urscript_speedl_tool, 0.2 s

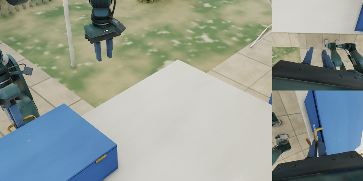R -336 669 717, 31 90 -30, 65 -43 -62, 7. L -109 610 998, -1 100 0, -84 0 -55, 30. Base. Camera 768, 0 61 80, 100 0 0

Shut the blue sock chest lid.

speedl(in_tool([0.000, -0.008, 0.013, 0.00, 0.00, 0.00]), a=5) # right
rq_move(246) # right
speedl(in_tool([0.000, 0.000, 0.000, 0.00, 0.00, 0.00]), a=5) # left
rq_move(186) # left
set_base([0.000, 0.000, 0.00])
